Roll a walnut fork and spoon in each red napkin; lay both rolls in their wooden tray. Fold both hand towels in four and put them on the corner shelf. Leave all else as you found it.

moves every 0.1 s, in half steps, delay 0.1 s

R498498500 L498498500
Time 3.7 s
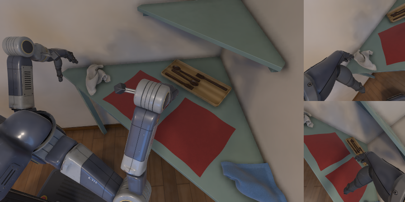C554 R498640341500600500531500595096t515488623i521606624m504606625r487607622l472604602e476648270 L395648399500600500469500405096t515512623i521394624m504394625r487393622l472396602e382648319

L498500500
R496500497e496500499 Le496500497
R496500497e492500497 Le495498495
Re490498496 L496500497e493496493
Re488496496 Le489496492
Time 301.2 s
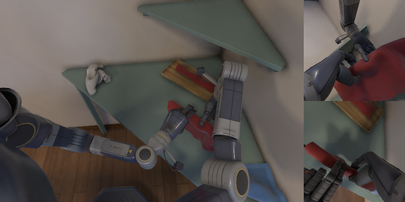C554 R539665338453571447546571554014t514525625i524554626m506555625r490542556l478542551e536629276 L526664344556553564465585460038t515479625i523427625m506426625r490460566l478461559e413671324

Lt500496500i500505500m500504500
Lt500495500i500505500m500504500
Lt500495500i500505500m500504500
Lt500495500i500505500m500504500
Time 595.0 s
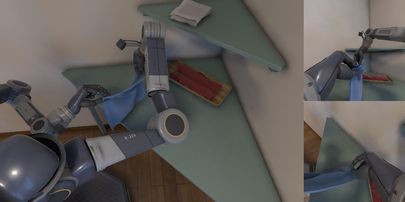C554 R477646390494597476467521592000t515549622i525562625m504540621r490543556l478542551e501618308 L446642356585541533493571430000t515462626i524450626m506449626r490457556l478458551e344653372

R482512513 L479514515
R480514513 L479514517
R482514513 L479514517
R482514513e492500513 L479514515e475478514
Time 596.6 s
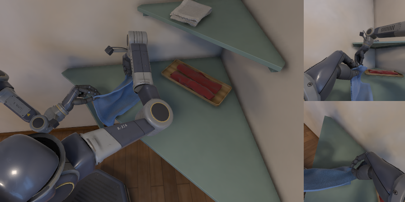C554 R461663404494597476467521592000t515549622i525562625m504540621r490543556l478542551e492623318 L429659371585540533493571430000t515462626i524450626m506449626r490457556l478458551e323640378

R489520508 L487518508
R489518508 L488520510
R489518506 L489520508
R489518506 L489518506
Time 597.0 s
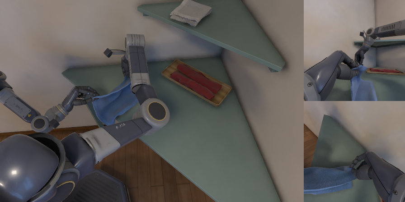C554 R459668406494597476467521592000t515549622i525562625m504540621r490543556l478542551e489625320 L427663373585541533493571430000t515462626i524450626m506449626r490457556l478458551e321639378

R491518505 L489518506
R491518505 L491520507
R491518505 L493518505
R493518503e493502507 L493518503
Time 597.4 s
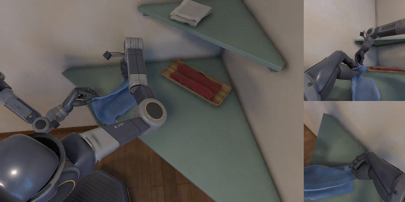C554 R457672408494597476467521592000t515549622i525562625m504540621r490543556l478542551e487627321 L425667375585540533493572430000t515462626i524450626m506449626r490457556l478458551e319639378

R493518503e495500503 L493518503
L496510501
hold
hold
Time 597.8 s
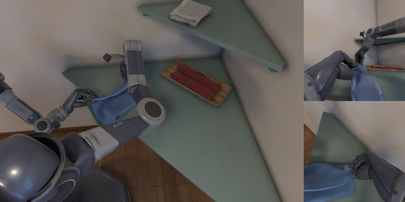C554 R456675409494597476467521592000t515549622i525562625m504540621r490543556l478542551e486627322 L424670376585541533493571430000t515462626i524450626m506449626r490457556l478458551e319639378

hold
hold
R503498496 L500500498
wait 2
L500498498
hold
R500500498 L501498496
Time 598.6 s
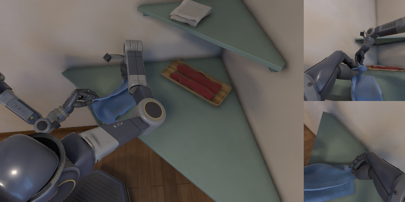C554 R456675408494597476467521592000t515549622i525562625m504540621r490543556l478542551e487627322 L424671376585541533493571430000t515462626i524450626m506449626r490457556l478458551e319639378

R505500495500500502500 L505502493502500502500
R508502489 L510504487506500503500
R510502487 L510506485508498503500
R510502487 L510506485506498503500
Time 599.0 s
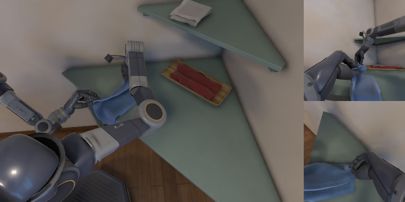C554 R457676407493597476467521592000t515549622i525562625m504540621r490543556l478542551e487628321 L425671374584541534492573432000t515462626i524450626m506449626r490457556l478458551e320640377

R510504489 L510508487506500503500
R510504489 L510508487506500503500
R510504489 L510508487506498503500
R510506487500498500500 L510510487506498503500
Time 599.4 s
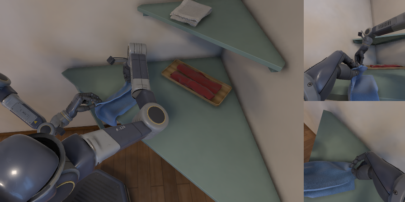C554 R460676405493597476467520592000t515549622i525562625m504540621r490543556l478542551e489629319 L427673372583541537491576435000t515462626i524450626m506449626r490457556l478458551e323644376

R510506487 L510510485506500503500
R510506489 L510508487506500503500
R510506489 L510510487508498503500
R510506489 L508510487508498503500
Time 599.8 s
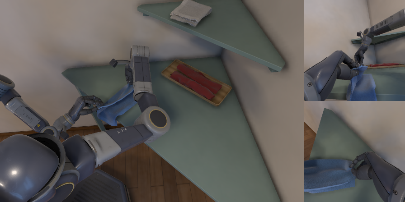C554 R462678403493597476466520592000t515549622i525562625m504540621r490543556l478542551e490630317 L430675370582542539490578438000t515462626i524450626m506449626r490457556l478458551e326647374

R510506489 L508512487508498503500
R510508489 L510512487506498501500
R510510489 L510512489506498501500
R508510489 L508512489508500503500
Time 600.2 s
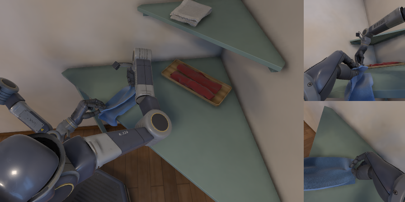C554 R464680402493597476466520592000t515549622i525562625m504540621r490543556l478542551e491632314 L432678367581541543489581442000t515462626i524450626m506449626r490457556l478458551e329651372

R508510489 L508514487508500503500
R510510489 L508516487508498503500
R510510489 L508516489508498503500
R507510491 L508514489506500503500
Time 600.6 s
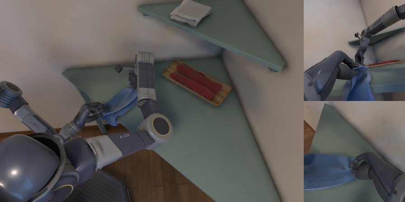C554 R466682400493597476466521592000t515549622i525562625m504540621r490543556l478542551e491633312 L434681365579540546488584447000t515462626i524450626m506449626r490457556l478458551e332654370

R503506494 L503508492504500503500
hold
hold
hold
hold
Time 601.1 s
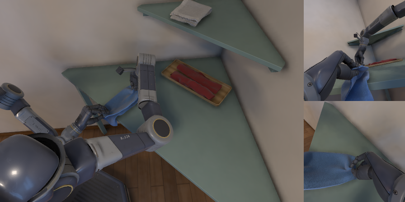C554 R468684399493597476466521592000t515549622i525562625m504540621r490543556l478542551e492634311 L435683364578541547487585449000t515462626i524450626m506449626r490457556l478458551e334655368

L500500500
hold
hold
L498498500
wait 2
R498504498 L498504498506498501500
R498508498 L499510496512496502500
R498510500 L499512496512496502500
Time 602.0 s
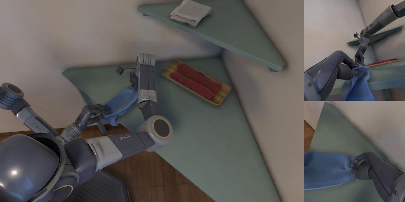C554 R468684399493597476466520592000t515549622i525562625m504540621r490543556l478542551e492634311 L435684364578540548487586450000t515462626i524450626m506449626r490457556l478458551e334655368

R498510500 L499512496512498502500
R498510500 L499512496512498502500
R498510500 L499512496514496502500
R498508500500500498500 L498512498514496504500
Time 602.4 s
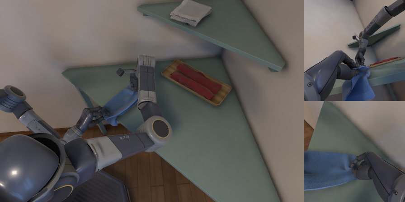C554 R467686399493597476466520592000t515549622i525562625m504540621r490543556l478542551e491635311 L435686364576537553486589457000t515462625i524450626m506449626r490457556l478458551e336657366

R498508498 L498512498512496504500
R496510499e500498502 L498512498512496502500
R498510500 L499512496512498502500
R498508500 L499512496512498504500
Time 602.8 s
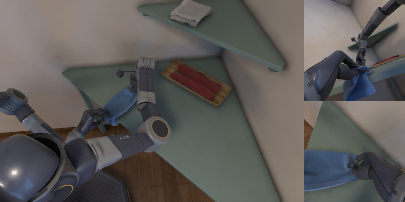C554 R467689399494597476466521592000t515549622i525562625m504540621r490543556l478542551e491636311 L434689364574533559485593467000t515462625i524450626m506449626r490457556l478458551e338660364

R496508499 L498510498512496504500
L498506498508498501500
hold
R500500498
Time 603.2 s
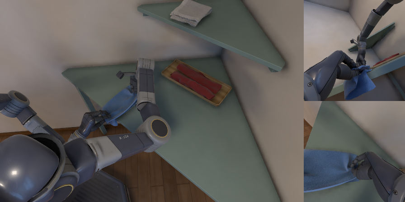C554 R467691399494597476466521592000t515549622i525562625m504540621r490543556l478542551e490636312 L434691363572530563484595474000t515462625i524450626m506449626r490457556l478458551e339661362

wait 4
Rt501507496i497492498m501503501r500500501l501499501 Lt502481493i498508497m500507496r500500501l500501501
Rt500491500i498500499m501515503r501497503l501498503 Lt501496497i500494501m501496498r500503503l500500503
Rt499477502i499506500m501527504r500498506l501497506 Lt500508499i501487500m501487499r500502506l501502506
Rt498473503i499507500m501524505r500498509l501498507 Lt500511499i499485499m500486499r500502509
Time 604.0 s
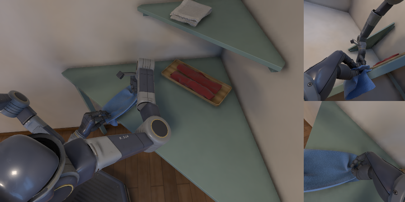C554 R467691399494597476466521592000t517549621i524563625m505542621r490542557l478541552e490636311 L434691363572529563484595474000t515461625i525449626m506448626r490458557l478459552e339661362

Rt498475503i500508501m501514503l500499505 Lt499513500i499484500m500487501
Rt500490501i500506500m501512501r500500504 Lt500506500i499494499m500495500l500500502
Rt500498500m501512501l500500501 Li499499500m500499500l500500502
Rm501512501 Lm500501500
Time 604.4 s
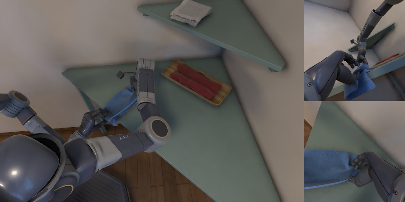C554 R467691399494597476466521592031t515522624i524571626m506564625r490540565l478539559e490636311 L434691363572529563484595474025t515472624i524432626m506433625r490460565l478460557e339661362

Li500501500
Ri500499500 Ll500500501
R498500498500502500500t500503500i499500500m500501500
Rt501508499i500497500m499497500r500500499l500501499 Ll501501501
